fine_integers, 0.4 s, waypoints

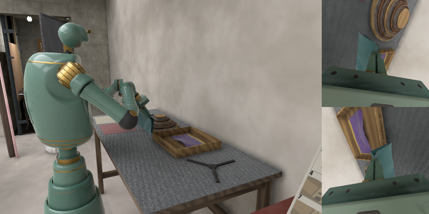R 460 -92 199, 59 0 -81, -81 -1 -59, 2. L 459 104 200, 58 1 -81, 81 2 58, 2. Base. Camera 2 -1312 540, 39 89 -22, 91 -41 -1
46041,-9198,19852,-18767,18500,-6095,229,45884,10359,19977,18471,18818,6042,224,0,0,0

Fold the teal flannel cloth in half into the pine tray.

46225,-9552,19760,-18752,18501,-6051,0,46015,10084,19934,18499,18830,6076,180,3288,-6843,75
